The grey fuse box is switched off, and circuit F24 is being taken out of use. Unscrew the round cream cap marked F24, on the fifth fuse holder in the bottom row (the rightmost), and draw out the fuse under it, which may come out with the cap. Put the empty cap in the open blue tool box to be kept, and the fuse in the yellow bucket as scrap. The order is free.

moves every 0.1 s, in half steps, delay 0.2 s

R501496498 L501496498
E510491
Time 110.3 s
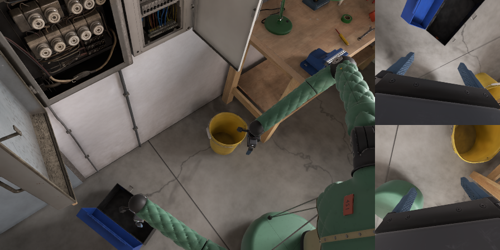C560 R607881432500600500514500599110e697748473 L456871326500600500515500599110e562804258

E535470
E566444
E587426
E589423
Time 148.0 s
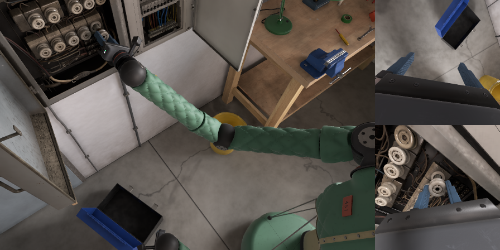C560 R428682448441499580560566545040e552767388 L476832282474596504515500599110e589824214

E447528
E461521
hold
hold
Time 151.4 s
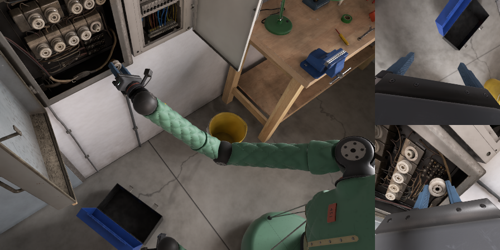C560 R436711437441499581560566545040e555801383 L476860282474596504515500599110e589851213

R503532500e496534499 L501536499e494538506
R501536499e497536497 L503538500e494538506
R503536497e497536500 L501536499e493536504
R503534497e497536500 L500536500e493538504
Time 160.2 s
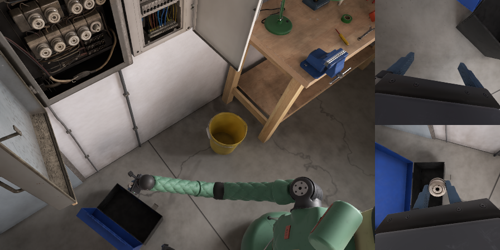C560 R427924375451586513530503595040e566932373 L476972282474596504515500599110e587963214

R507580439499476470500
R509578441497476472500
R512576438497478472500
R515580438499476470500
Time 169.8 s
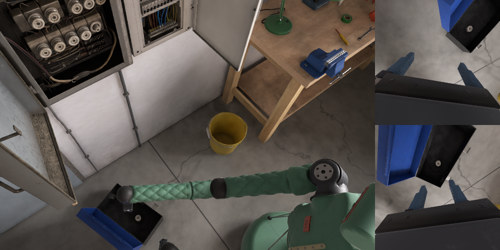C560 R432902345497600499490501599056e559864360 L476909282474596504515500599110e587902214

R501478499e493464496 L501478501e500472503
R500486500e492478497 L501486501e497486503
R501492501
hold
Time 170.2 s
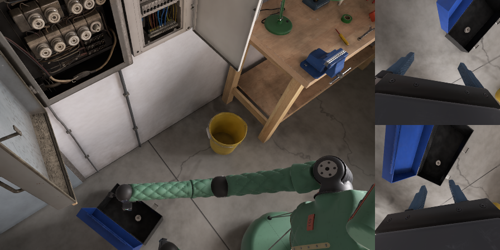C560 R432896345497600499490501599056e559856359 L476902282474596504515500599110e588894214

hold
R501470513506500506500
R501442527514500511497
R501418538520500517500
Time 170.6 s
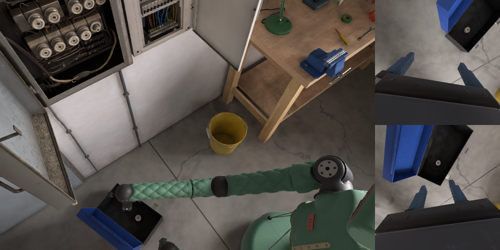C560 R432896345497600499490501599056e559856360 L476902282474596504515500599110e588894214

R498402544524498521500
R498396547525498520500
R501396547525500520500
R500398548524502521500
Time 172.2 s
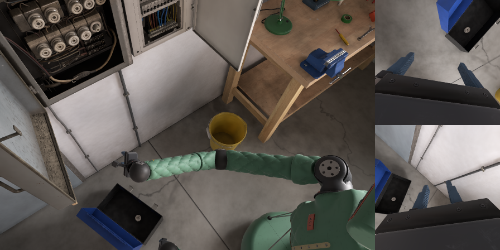C560 R432813383450565557508437577043e558842394 L476902282474596504515500599110e588894214

R503394542515500513500
R504396541515500513500
R504398541517502511496
R504396541517502511500
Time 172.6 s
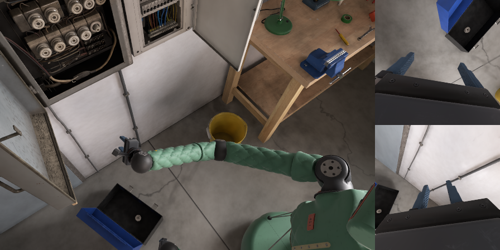C560 R433790393445551566515428568043e556832403 L476902282474596504515500599110e588893214

R504394541514502511495e491450528
R505394540514502511500e491448528
R505392542515502510500
R504394541514500509500
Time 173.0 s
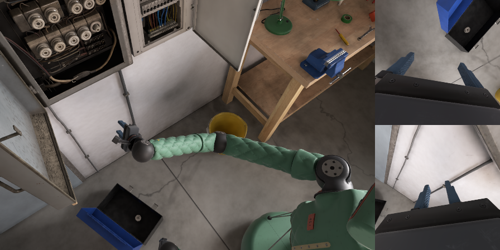C560 R433765403442537573523422558038e554818412 L476902282474596504515500599110e588894214

R505392542513500510500
R507396538513500510497
R505394540511502509500
R504396538513502507500e496444516
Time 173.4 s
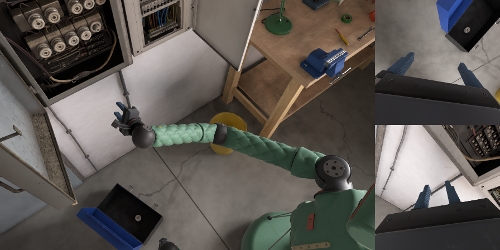C560 R434745412440526576528418550038e553810415 L476902282474596504515500599110e588894214

R505392540513502507500e494438514
R507394538511500509500e494442511
R505396537510500507500
R505396537510500507500
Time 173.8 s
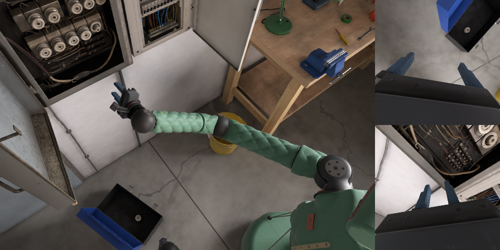C560 R435720422440515579534416542035e552793421 L476902282474596504515500599110e588894214

R507394538510500507500
R507398538510500507500
R505396537510500507500
R505414528507500507500
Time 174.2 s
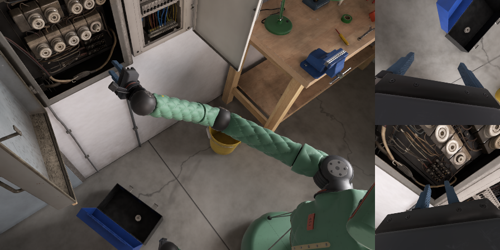C560 R436701430440507580538415536035e551783422 L476902282474596504515500599110e588894214

R506440517504500504500
R503468509
hold
hold
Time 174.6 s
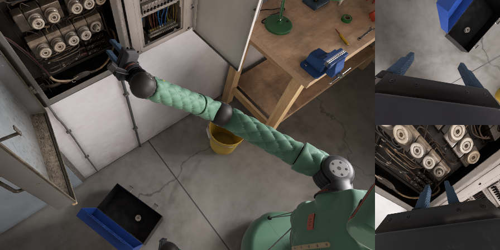C560 R436683437440501580542415532035e551773422 L476902282474596504515500599110e588894214

hold
hold
hold
R503494494
R504494493
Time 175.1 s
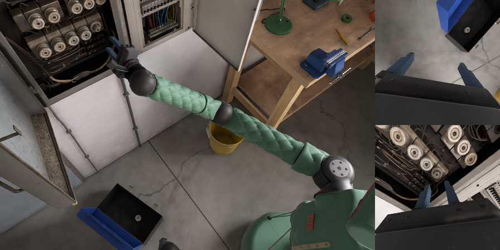C560 R436682438440500580542415532035e551772422 L476902282474596504515500599110e588894214

R504496493
hold
R503496497
hold
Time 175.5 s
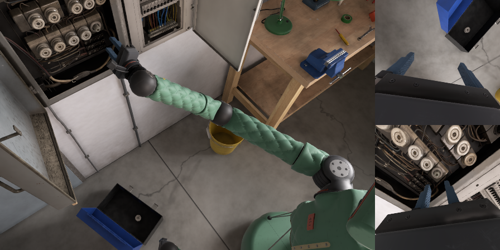C560 R437682437440500580542415532035e551772422 L476902282474596504515500599110e588894214

R500496500
R487496515501502501500e497492497 Le497498503
R474498534
R466498548
R460498551
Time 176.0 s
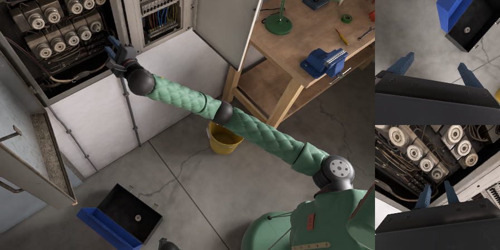C560 R434682440441500581542415531035e551771422 L476902282474596504515500599110e588894213

R463496548
R470496541
R477494534
R481494524
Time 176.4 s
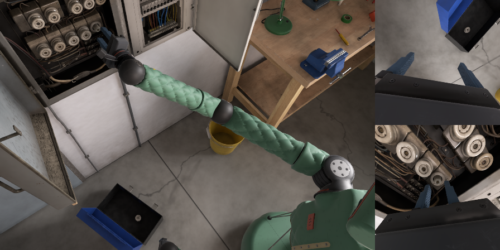C560 R426683451441500581542415531035e551767421 L476902282474596504515500599110e588894213

R487496515
R494496508
R499496504
R500494500
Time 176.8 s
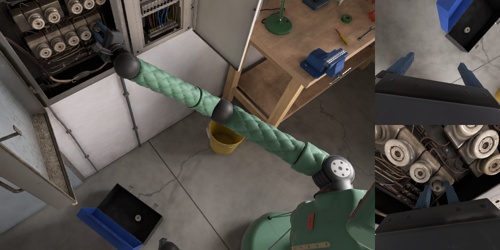C560 R421683457441500581542415531035e550764420 L476902282474596504515500599110e588894213

hold
hold
R503496497500500500478
hold
hold
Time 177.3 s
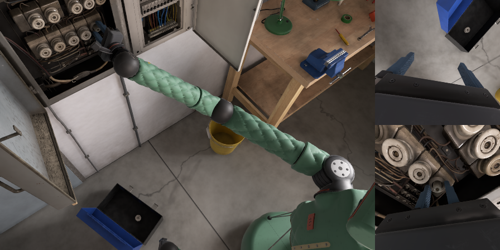C560 R421682457441500581542415531035e550763419 L476902282474596504515500599110e588894213

hold
hold
hold
hold
R503496497500500500490
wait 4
R509496489
R514496480
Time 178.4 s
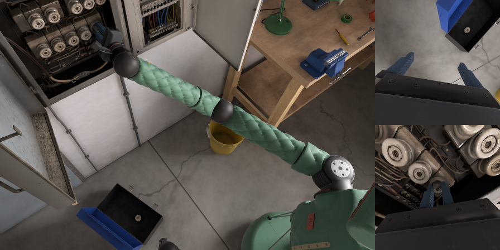C560 R421682457441500581542415531020e550763419 L476902282474596504515500599110e588894213

R520494475
R523494472
R523496469
R526496466
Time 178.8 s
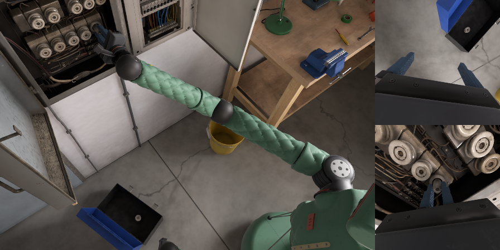C560 R425682453441500580542415531020e550766420 L476902282474596504515500599110e588894213

R537496452
R550500440
R557520447e510542516 Le494498506
R560544464
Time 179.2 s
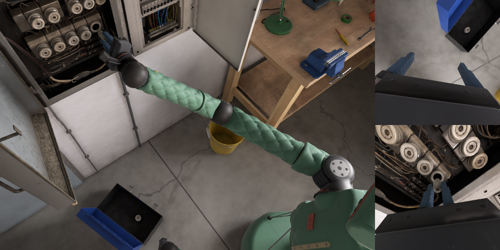C560 R430683445440500580542415531020e551769421 L476902282474596504515500599110e588894213

R557570489497500500500
R551584509494500500500 L500498500
R549592516493500501500
R552594519493500501500
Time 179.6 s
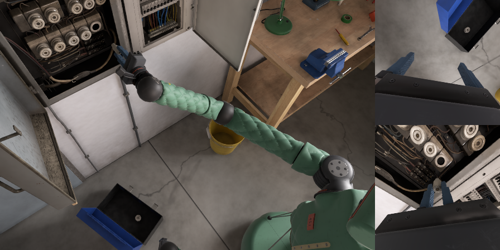C560 R443694439440501580542415532020e555781428 L476902282474596504515500599110e588894214

R552590519493500499500e549574541
R552592519493500499500
R551590520493498499500 L501496499
R552594522492500500500
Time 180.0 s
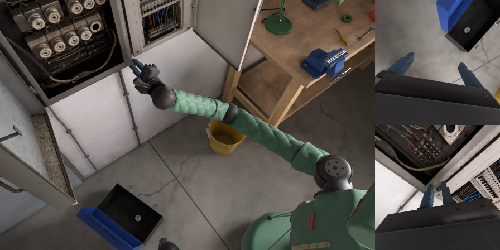C560 R455718444440505580542417537020e569802439 L476902282474596504515500599110e588894214

R552590522492500500500
R549590519492500497500
R552590522492500497500e566558530
R554590523490500499500e571556529
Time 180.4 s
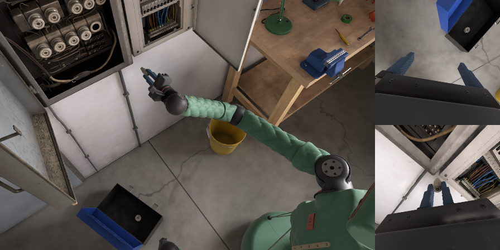C560 R466739448439511579541420543020e582817447 L476902282474596504515500599110e588894214

R555590524489500497500e571556526
R554590523489500497500e569552522
R552588522489500497500
R554586523487500496500
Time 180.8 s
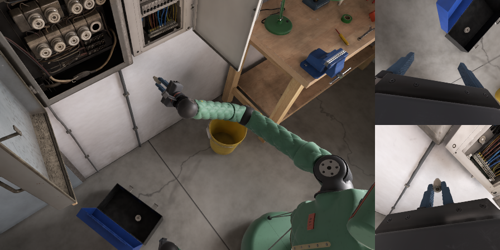C560 R476757453439517577540422549020e595826452 L476902282474596504515500599110e588894214

R555588524487500496500
R552586524487500496500
R554586526487502493500
R556588526487502493500e579530515
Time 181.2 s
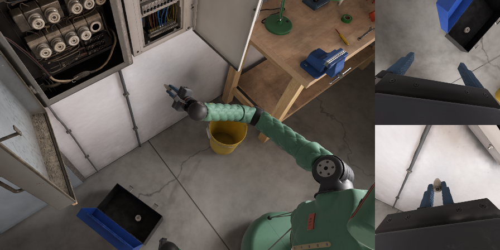C560 R488777459439526575538426556020e612836457 L476902282474596504515500599110e588894214

R555586524486502494500e581526513
R555588524484500493500
R558590527483500491500
R556586526483502491500
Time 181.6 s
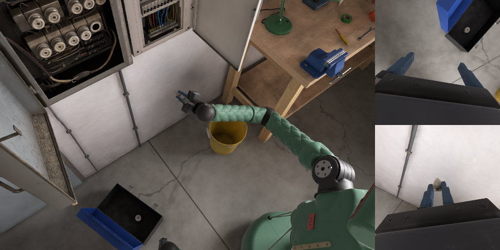C560 R500797464441536572535431563020e631842460 L476902282474596504515500599110e588894214

R556586526483504491500
R558588527482504490500
R558584527482502490500
R559586526482502490500
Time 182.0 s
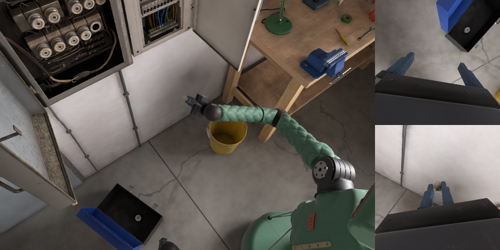C560 R512818471445549567531438571020e649847461 L476902282474596504515500599110e588893214

R559586526482504490500
R559584526480504489500
R559584526482504487500
R561586524480504486500
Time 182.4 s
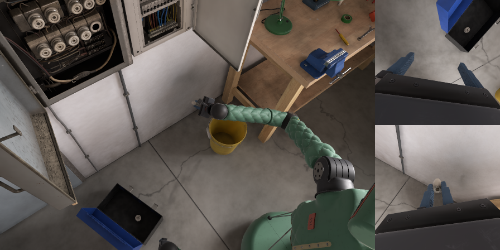C560 R525838477450562560529446580020e666852459 L476902282474596504515500599110e588893214

R561586524479506487500
R561584524479506487500
R561582524479506487500
R563586524477506486500
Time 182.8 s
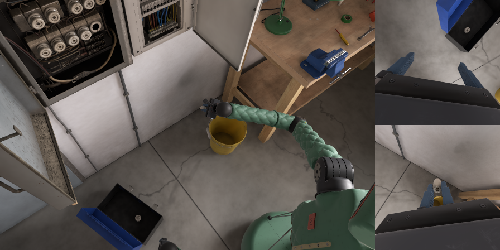C560 R540860483459577549526459587020e682857454 L476902282474596504515500599110e588893214

R563586522477506483500
R563584522477508483500
R563584522477508486500
R563582522477508486500
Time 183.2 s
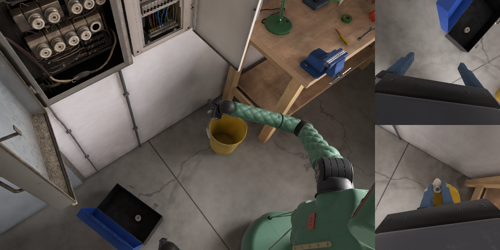C560 R554880488471589536527471592020e691861449 L476902282474596504515500599110e588893214

R564582519477508483500
R566584519476508481500
R564584519476510481500
R564582519477510483500
